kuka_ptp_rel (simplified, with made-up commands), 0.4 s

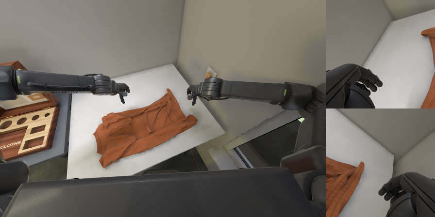R joints 83 56 -102 120 -139 61 -108, 502 -180 953, 1 0 -100, 99 12 1, 66, tips 13 0 104, 18 78 105, 3 79 105, -11 79 102, -23 77 91. L joints 107 47 -132 112 47 -42 79, 534 187 952, 0 0 -100, -99 17 0, 66, tips 12 0 104, 17 -79 105, 3 -79 105, -11 -79 102, -23 -77 91. Torso joints 771. Base. Head -3 56. Camera 125 -4 1428, 55 -3 -83, -5 -100 0

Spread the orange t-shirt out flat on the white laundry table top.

R: PTP_REL {A1 -0.02, A2 -0.01, A3 -0.01, A4 -0.13, A5 0.05, A6 -0.11, A7 -0.08}
R: GRIP(65.8)
L: PTP_REL {A1 -0.04, A2 -0.12, A3 0.01, A4 -0.13, A5 0.08, A6 0.03, A7 -0.02}
L: GRIP(66.4)
SET_base({forward -0.2, left -10.1, turn_left 11.64})
